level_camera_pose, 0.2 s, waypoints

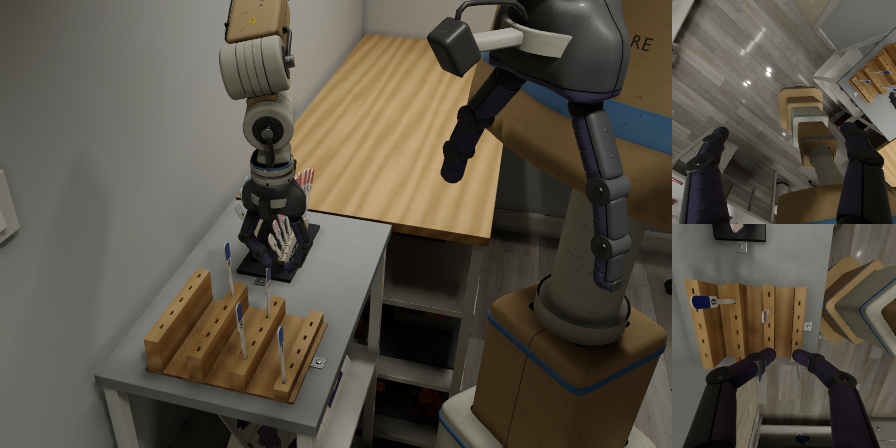R -78 587 797, 1 100 2, 96 0 -27, 18, tips 0 -18 146, 0 17 146. L 131 233 379, 0 100 0, -50 0 87, 126, tips 0 75 146, 0 -74 147. Base. Camera 770, 1 54 84, 100 -2 0
R481647449501600502596500473018t500500500i500500500 L533558345500600500450500587126t500500500i500500500 B500500500

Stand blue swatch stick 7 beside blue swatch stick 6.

R483650436501600506597500474018
